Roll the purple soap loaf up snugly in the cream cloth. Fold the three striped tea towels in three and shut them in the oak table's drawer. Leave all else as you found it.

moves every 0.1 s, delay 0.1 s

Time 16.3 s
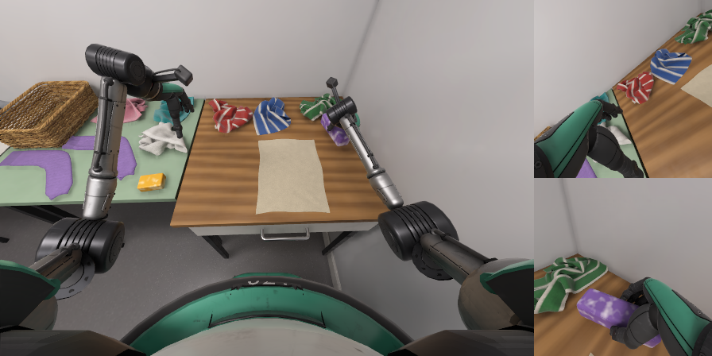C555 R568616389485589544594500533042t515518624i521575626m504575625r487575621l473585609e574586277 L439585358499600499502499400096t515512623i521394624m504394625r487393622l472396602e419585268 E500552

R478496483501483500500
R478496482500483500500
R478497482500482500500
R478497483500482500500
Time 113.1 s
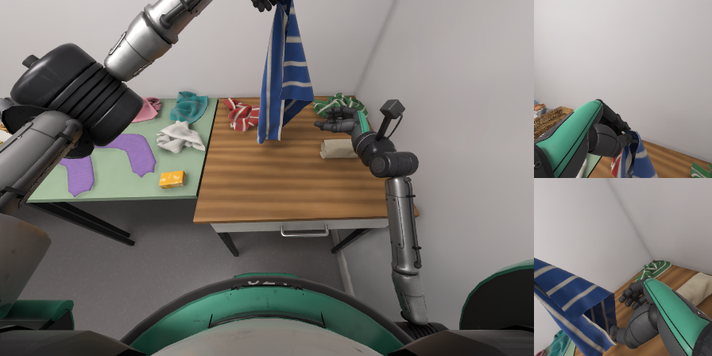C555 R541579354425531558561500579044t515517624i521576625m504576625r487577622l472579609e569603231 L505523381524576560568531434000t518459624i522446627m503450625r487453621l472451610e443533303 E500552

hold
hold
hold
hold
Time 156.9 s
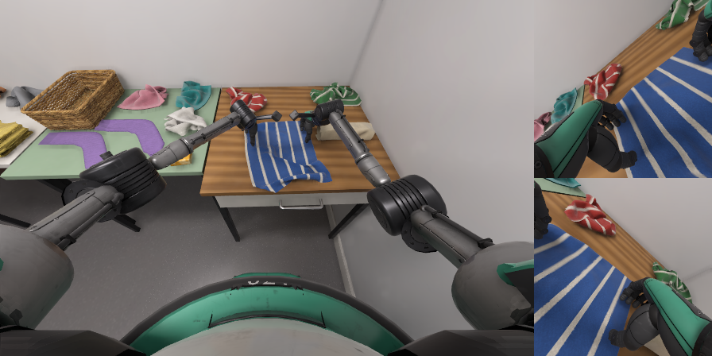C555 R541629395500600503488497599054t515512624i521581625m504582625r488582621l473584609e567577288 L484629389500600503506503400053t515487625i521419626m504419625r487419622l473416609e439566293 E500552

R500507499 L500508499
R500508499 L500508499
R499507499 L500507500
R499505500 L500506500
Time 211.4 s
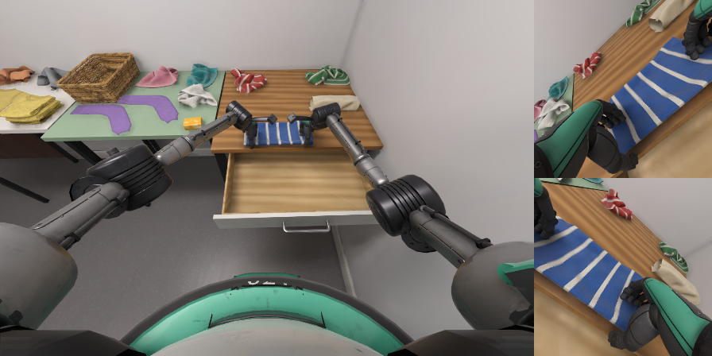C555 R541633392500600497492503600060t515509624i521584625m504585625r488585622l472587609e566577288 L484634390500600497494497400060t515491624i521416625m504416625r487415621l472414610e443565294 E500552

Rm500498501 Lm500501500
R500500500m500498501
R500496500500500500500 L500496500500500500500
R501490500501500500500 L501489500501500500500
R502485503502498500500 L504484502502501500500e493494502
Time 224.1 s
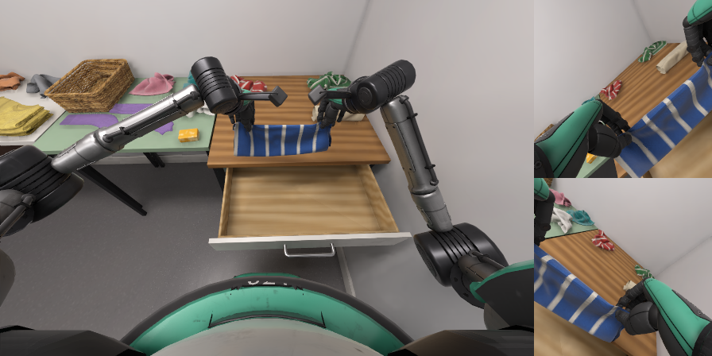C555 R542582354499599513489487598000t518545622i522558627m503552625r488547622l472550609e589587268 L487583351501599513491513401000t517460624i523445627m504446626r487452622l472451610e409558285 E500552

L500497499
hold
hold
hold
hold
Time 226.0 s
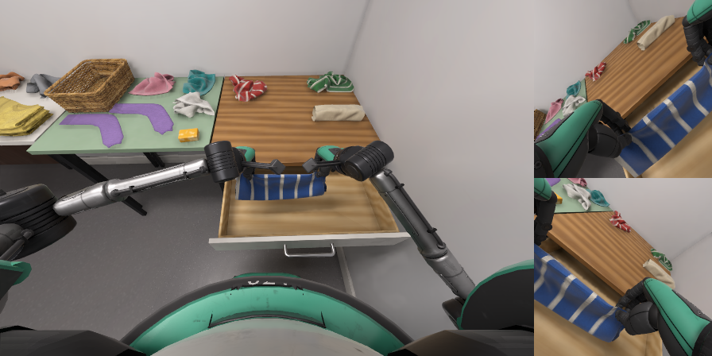C555 R542613329499600503489497599000t518545622i522558627m503552625r488547622l472550609e596593241 L487613327500600503490503401000t517460624i523445627m504446626r487452622l472451610e404569273 E500552

R500532476 L499531476497500500500
R500530480498500500500 L499530480e498507490
R500528484 L500529485e499506492
R500527488 L500528488
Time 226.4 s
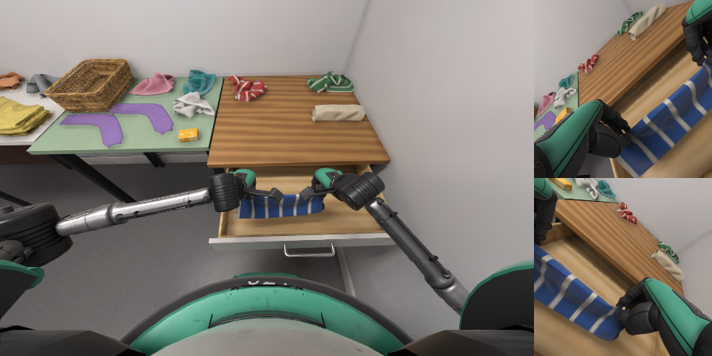C555 R542626320500600500488500599000t518545622i522558627m503552625r488547622l472550609e598592230 L487626317500600500490500400000t517460624i523445627m504446626r487452622l472451610e403574268 E500552

R500527490 L500527490
R500525494 L500524494
R500523498 L500523498
R500521504 L500521504
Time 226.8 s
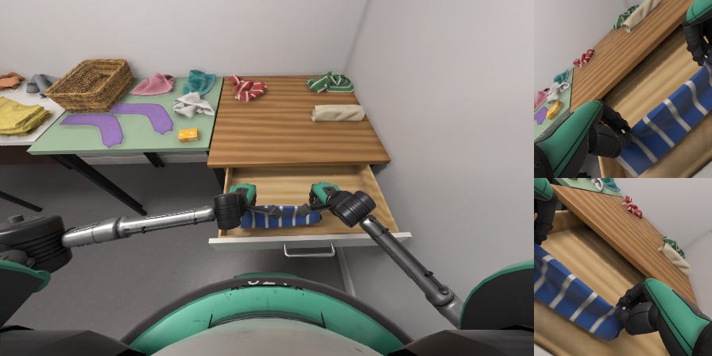C555 R542637315500600500488500599000t518545622i522558627m503552625r488547622l472550609e598592224 L487637313500600500490500400000t517460624i523445627m504446626r487452622l472451610e403577265 E500552

R500520508 L500520508
R500518510 L500517510
R500516510 L500516510
R500515510 L500516510e506502504
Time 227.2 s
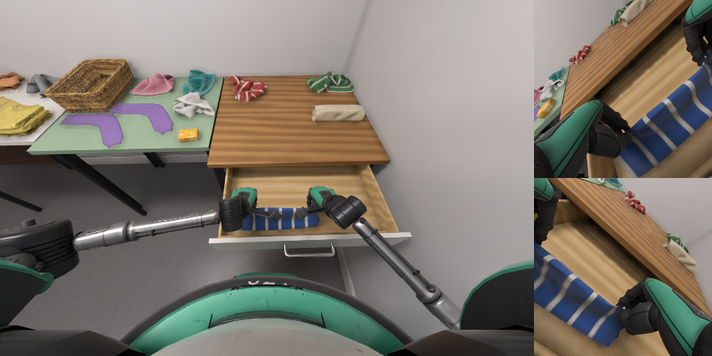C555 R542646318500600499488501599000t518545622i522558627m503552625r488547622l472550609e596594225 L487646316500600500490500400000t517460624i523445627m504446626r487452622l472451610e406579264 E500552

R500515511 L500515511e506502505
R500514512 L500514512e507502504
R500514512 L500514511e507503503
R500513511 L500513511
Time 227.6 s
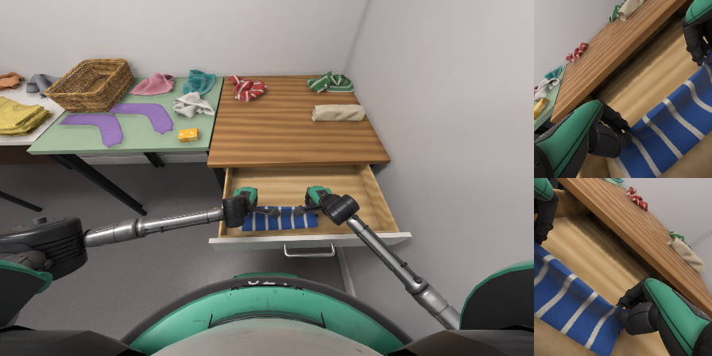C555 R542652322500600499488501599000t518545622i522558627m503552625r488547622l472550609e593595228 L487652320500600500490500400000t517460624i523445627m504446626r487452622l472451610e408580266 E500552

R501513510 L500513510
R501511510 L500511510
R500510509 L501510508
R500508507 L500508507
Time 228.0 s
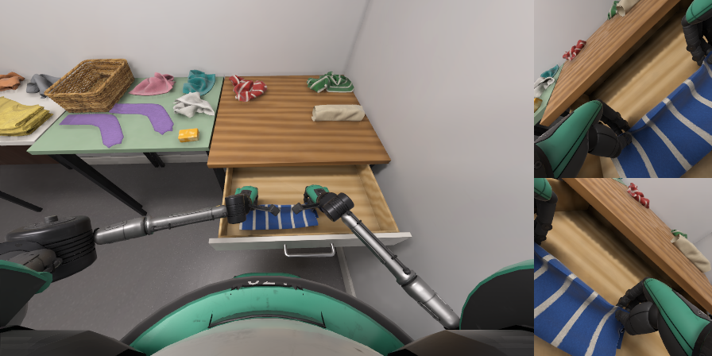C555 R542658327500600499488501599000t518545622i522558627m503552625r488547622l472550609e590597232 L487658324500600500490500400000t517460624i523445627m504446626r487452622l472451610e411581267 E500552

R500506505 L500506505
L500503503
R500502500
hold
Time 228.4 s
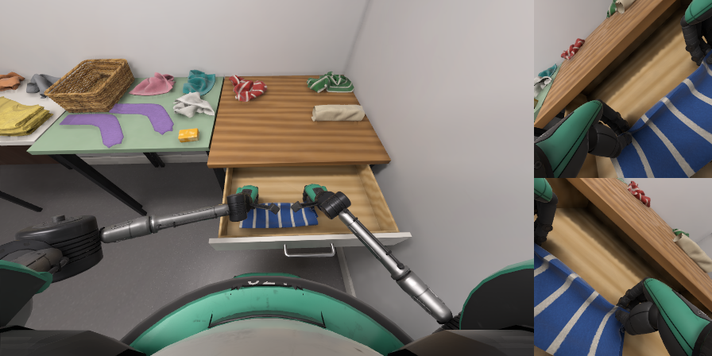C555 R542660329500600500488500599000t518545622i522558627m503552625r488547622l472550609e589597233 L487661327500600500490500400000t517460624i523445627m504446626r487452622l472451610e412582267 E500552

R500502499500501500500
hold
hold
hold
R500503500 L500502500
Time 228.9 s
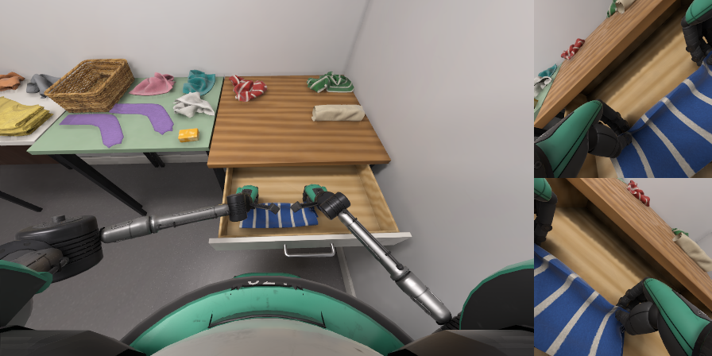C555 R542660329500600500489500599000t518545622i522558627m503552625r488547622l472550609e589597233 L487661327500600500490500400000t517460624i523445627m504446626r487452622l472451610e412582267 E500552

R500505500 L500505500
hold
R501503499
hold
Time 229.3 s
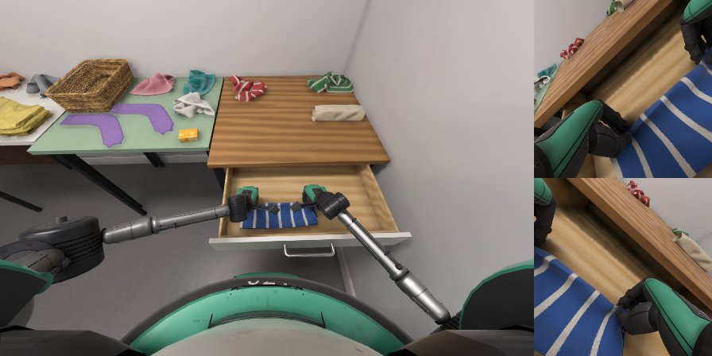C555 R542661329500600500489500599000t518545622i522558627m503552624r488547622l472550609e589598233 L487662327500600500490500400000t517460624i523445627m504446626r487452622l472451610e413583267 E500552

hold
L500501500
L500502500
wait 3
R501501499501500500500 L500498500501500500500
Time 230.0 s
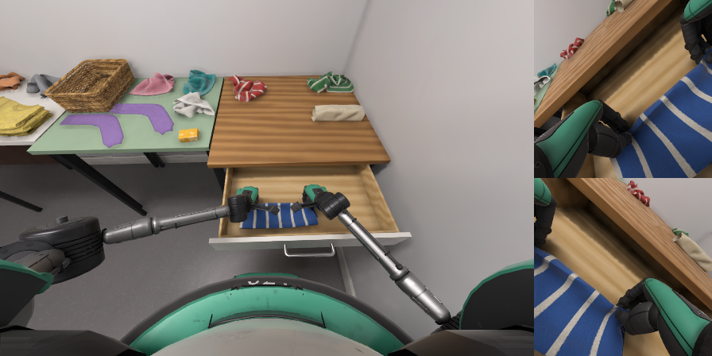C555 R542661329500600500489500599000t518545622i522558627m503552624r488547622l472550609e589598233 L487662327500600500490500400000t517460624i523445627m504446626r487452622l472451610e413583267 E500552

R501498499503500500500 L499494501503500500500
R501494499505500500500 L499490501505500500500
R500490499507500501500 L500488500507499499500
R500488500509500501500e505497489 L500487500510499498500
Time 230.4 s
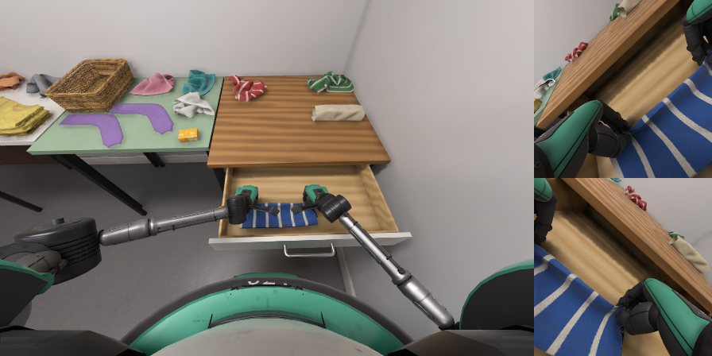C555 R542659329500600505489495599000t518545622i522558627m503552625r488547622l472550609e589597231 L487659327500600505490505401000t517460624i523445627m504446626r487452622l472451610e412583266 E500552

R500488500511500501500 L500488500512500498500
R501489501514500501500 L499489501514500499500
R501491502516500502500 L500492501515500499500e497503492
R501498502513500501500 L500497501512500498500
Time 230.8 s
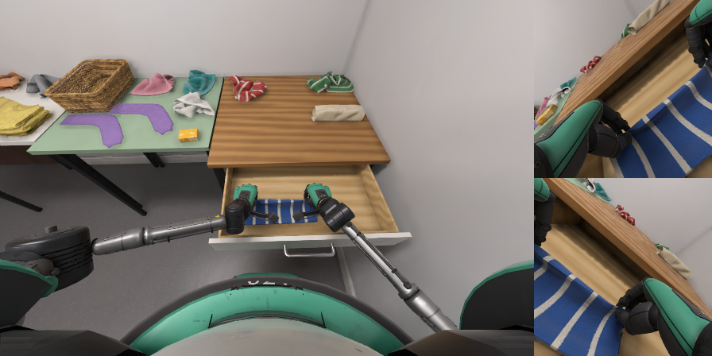C555 R542654330498597522489478597000t518545622i522558627m503552625r488547622l472550609e590597225 L487655328502597522491522403000t517460624i523445627m504446626r487452622l472451610e410583263 E500552

R500504501508500501500 L500504501508500499500
R500509500504500500500 L500509501505500499500
R500510501 L500510501502500500500
R500510499497500500500 L500509499497500500500
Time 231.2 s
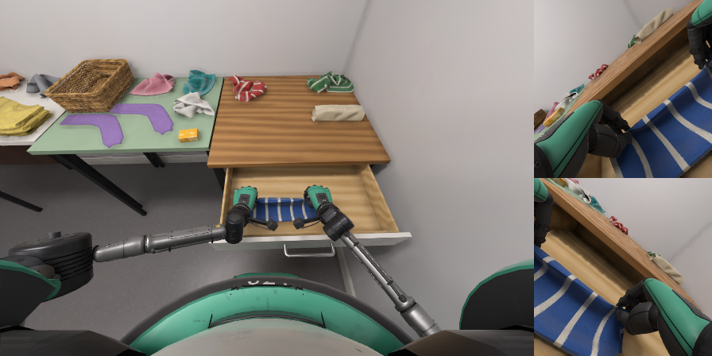C555 R542656331497594533489467594000t518545622i522558627m503552625r488547622l472550609e586598220 L487656329503594533491533406000t517459624i523444627m504446626r487452622l472451610e410585261 E500552

R500508497493500500500 L500508497493500501500
R500507496489500499500 L500507497490500501500
R500506497488500498500 L501506497488500501500
R500505498486500498500 L500505498486500502500
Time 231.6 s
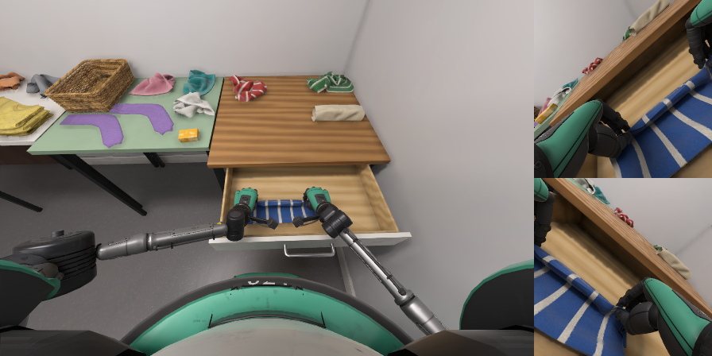C555 R542660330497597522489478597000t518545622i522558627m503552625r488547622l472549609e587597223 L487660327502597523491523403000t517460624i523445627m504446626r487452622l472451610e411585261 E500552

R500504497484500499500 L500503498484500502500
R500502498486500499500 L500502498486500502500e502493513
R500502498490500499500 L500502498490500501500
R500502499494500499500 L500501498494500501500
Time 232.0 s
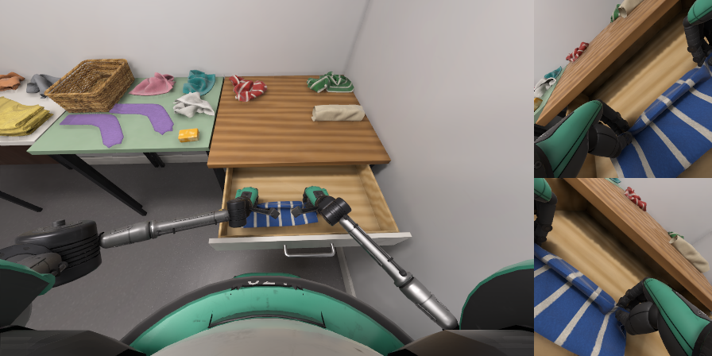C555 R542661328500600503489496599000t518545622i522558627m503552625r488547622l472549609e590597231 L487661326500600503491503400000t517460624i523445627m504446626r487452622l472451610e412583266 E500552

hold
hold
hold
R500502500 L500502501
R500503501 L500504502
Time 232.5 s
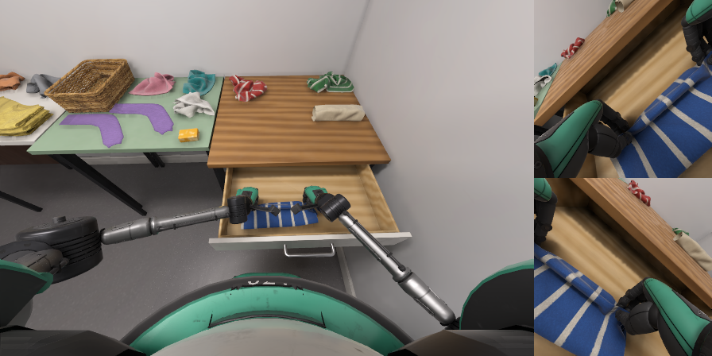C555 R542661328500600500489500599000t518545622i522558627m503552625r488547622l472549609e590597233 L487661325500600500491500400000t517460624i523445627m504446626r487452622l472451610e412582267 E500552

R500503501
L499503501
hold
hold
R500502501t503530483 L499501501t503465480
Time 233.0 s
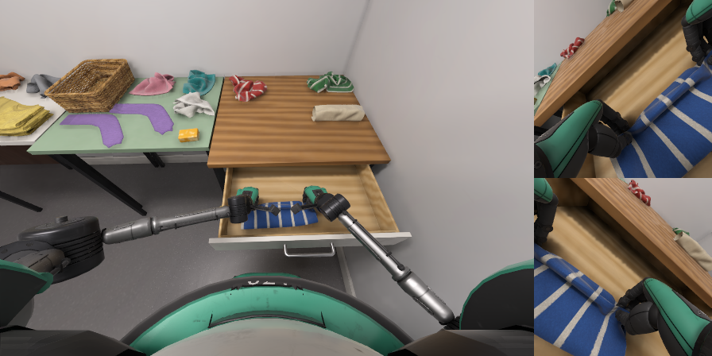C555 R542661328500600500489500599000t518545622i522558627m503552624r488547622l472549609e590597234 L487662326500600500491500400000t517460624i523445627m504446626r487452622l472451610e413583267 E500552

R500502502t501518491i498483493m501499498r499507501l498506501 L499501502t501477489i497514494m501504496r499493501l499494501
R500502504t498492500i499503498m501514501r499518501l497518502 L499501504t498503499i498494499m500489499r499483501l497482501
R501502505t498474502i499516499m501523501r499528501l500528500 L499501506t498522501i499482500m500482499r499474500l500472500
R501501506t498469503i499519499r500521500 L499501506t498527501i500479499m500485499r500481499l501479499
R500500505t498470501i500520499m501515500r501511499 L500500505t499524501i500481499m500485500r502490499
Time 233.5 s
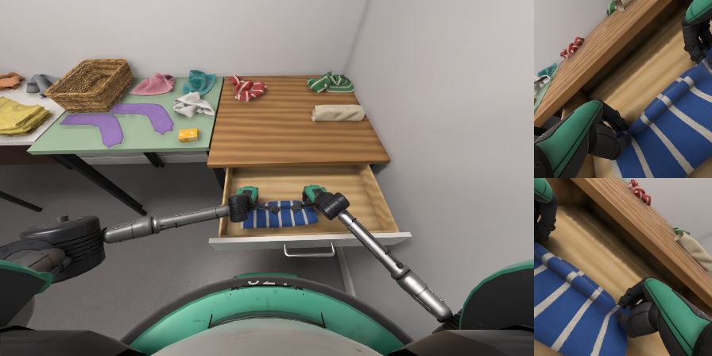C555 R542662329500600500489500599009t516539622i521561626m504563625r487563623l469566611e589597234 L487662327500600500491500400010t516463623i521439626m504437625r486437623l470435611e413583268 E500552

R499499505t499488500i500509499m500506500r501506499l502505499 L501499504t500510500i500492499m500492500r501493499l502494499
R499500505t500499500i500501500 L501499505t500501500i500498500
R500500505 L500500505i500501500
R500500505t501507500i500498500m500498500r500496500l500496500 L500500505l500499500
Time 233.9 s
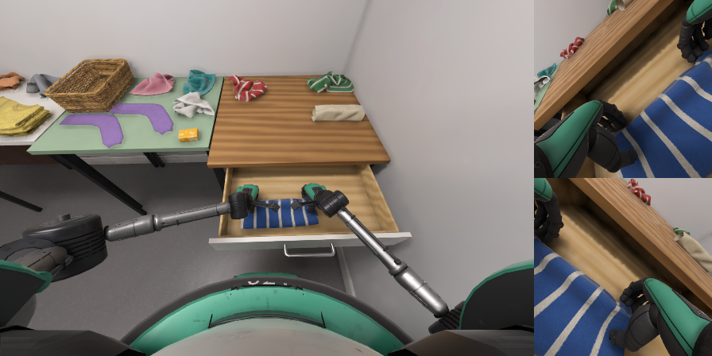C555 R542662332500600500489500599050t515513624i521579625m504577625r487577622l473579609e589597236 L487662329500600500491500400048t515485624i521422625m504423625r487424622l473421609e414583268 E500552

R500499505t501512498i500496499m500496499r500494500l500495500 L500500505
R500499505i500495499m500496499l500495500 L501499505
R500499505t500506500i500497500r500496500l500497500 L500499504
R500500505t499500500m500498500r500497500l500497500 L500500504
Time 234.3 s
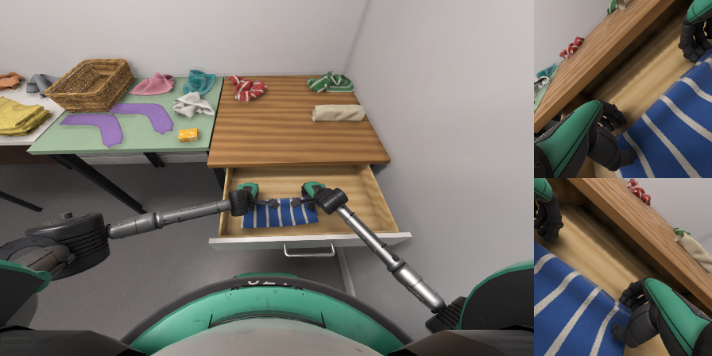C555 R542662333500600500489500599035t516524623i521575625m504574625r487573622l473575609e588597238 L487662331500600500491500400046t515484624i521423625m504423625r487422621l473420609e415582269 E500552

R500500504t499498501l500497500 L500500504
Rm500498500r500497500l500497500 L500500503
R500499501
Rt500499500
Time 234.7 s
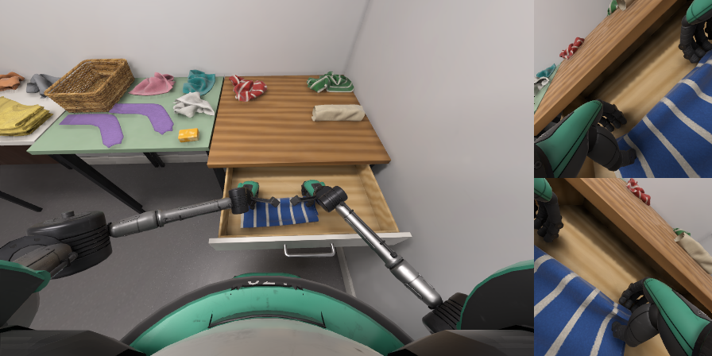C555 R542662335500600500489500599034t515524624i521574625m504572625r488569622l473571609e588597239 L487662333500600500491500400046t515484624i521423625m504423625r487422621l473420609e415582270 E500552

Rl500499500 L500499500
R500500500
hold
L500500500
R500497500 L500497500
R500491500 L500491500
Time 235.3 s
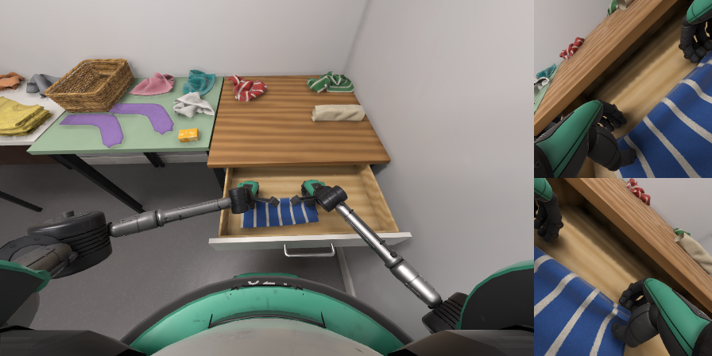C555 R542662335500600500489500599035t515523624i521574625m504571625r488568622l473570609e588597239 L487662333500600500491500400046t515484624i521423625m504423625r487422621l473420609e415582270 E500552

R500486501t500499500 L500486501
R500485501t500496501i500501501m500504501r500508500l500508500 L500484501
R500488501t500494501i500504501m500506501r500510500l500510500 L500487501e496494504
R500494500i500503500
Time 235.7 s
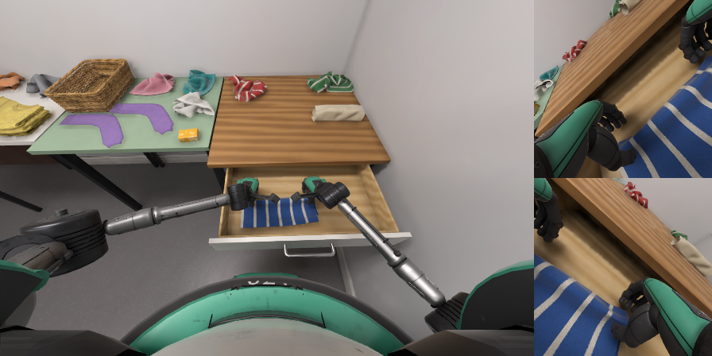C555 R542657336500600500489500599038t515521624i521574626m504573625r487571622l473574610e589597239 L487657333500600500491500400046t515484624i521423625m504423625r487422621l473420609e414581270 E500552

hold
L500500500
hold
R500500499t500506500i500495500m500495500r500495500l500496500 L499499499500501500500t500495500i500505500m500505500r500505500l500504500
R500500497 L498500497
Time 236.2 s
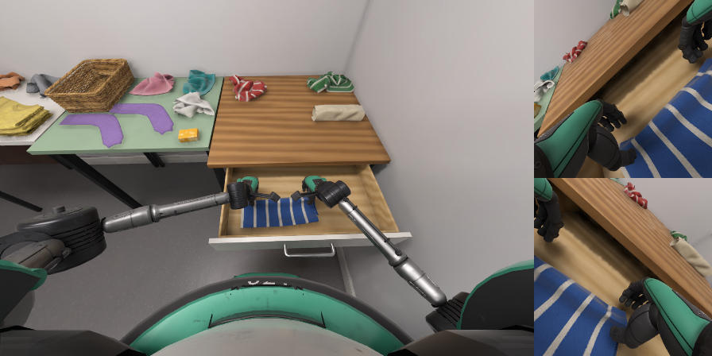C555 R542656336500600500489500599045t515517625i521577625m504577625r487578622l473580609e589597239 L487656333500600500491500400046t515484624i521423625m504423625r487422621l473421609e413580271 E500552

R499499495500499500500i500495500m500495500r500495500 L497500495500501500500t500495500m500505500r500505500
R499499492500498500500t500505499m500499500r500497500l500496500 L496500492500501500500t500499500i500501500m501500500r500503500l500504500
R499500490500498500500t501514497i500494499m500497499 L496499491500502500500t500490498i500505499m500502499r500502500
R498500490500498500500t500500499i500499500m500499500 L495499490500502500500t500499500i500502500m500502500l500501500
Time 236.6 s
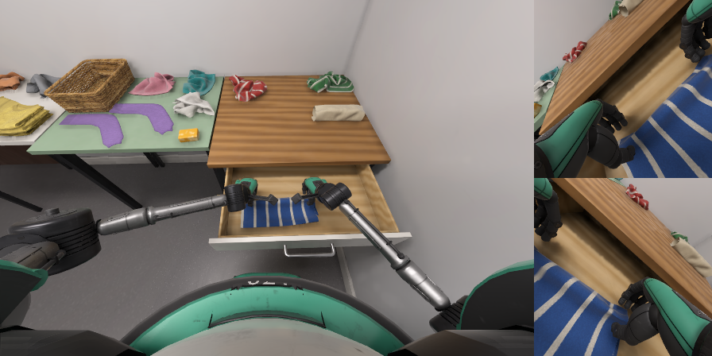C555 R542656333500600500487500599032t515524624i521571625m504572625r488572622l473574609e590597238 L486656331500600500489500401036t515479624i521427625m504427625r487428621l473426609e412580270 E500552

R498501492t500497500m500499500 L495501492t500490498i500505499m500503499l500501500
R499503494 L497504494500501500500t502481495i500510498m500506499
R500506497 L499506497t500502501i500499501m500500501
R500507499t500499501 L499508499i500496501m500499501
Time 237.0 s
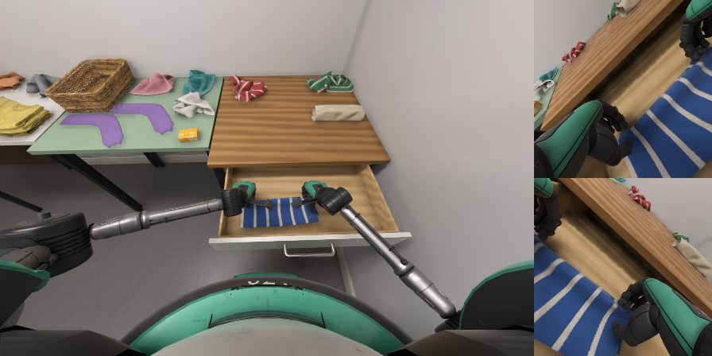C555 R542656330500600500486500599031t515524624i521570625m504571625r488571622l473573609e591596235 L484657328500600500487500401015t516464621i521436624m504432624r487429621l472427609e409579268 E500552

R500508500 L500508500
R500507501 L500507500
R500507501 L501506501t500502500
R500506501 L500507501
